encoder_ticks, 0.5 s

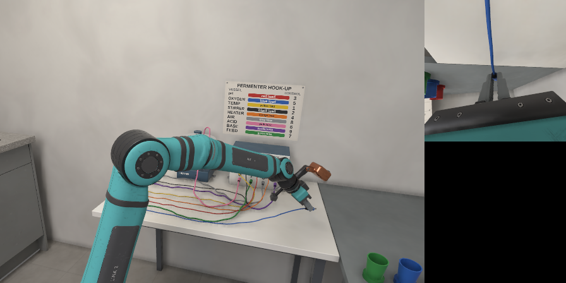R joints 36 12 98 -28 34 40, 706 -541 94, 33 -57 -75, 85 53 -3, 10. Camera -336 -468 652, 91 30 -30, 33 -94 4
2456,2188,3160,1725,2436,2502,10

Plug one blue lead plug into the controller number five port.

2452,2231,3077,2097,2423,1983,0
